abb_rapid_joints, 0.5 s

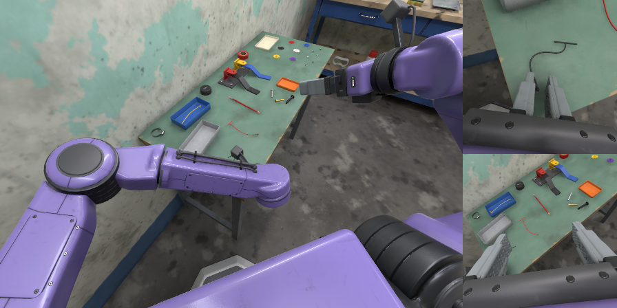R joints 143 107 80 141 60 96 0, 412 -345 304, 79 13 -60, 14 -99 -2, 94. L joints 95 -14 74 97 21 117 86, 392 -137 26, 62 13 -77, 20 -98 0, 20. Torso joints 654. Camera 119 -24 560, 55 -19 -82, -32 -95 0
T_ROB_R: MoveAbsJ [142.5,107.0,80.5,140.5,59.8,95.7,0.3], vmax, fine, tool0;
T_ROB_R: g_MoveTo 94.0;
T_ROB_L: MoveAbsJ [95.2,-14.3,74.3,96.8,21.2,116.7,86.1], vmax, fine, tool0;
T_ROB_L: g_MoveTo 19.7;
Set_torso [654.1];

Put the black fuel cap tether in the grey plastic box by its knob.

T_ROB_L: MoveAbsJ [94.2,-14.5,73.5,96.4,20.6,116.1,86.8], vmax, fine, tool0;
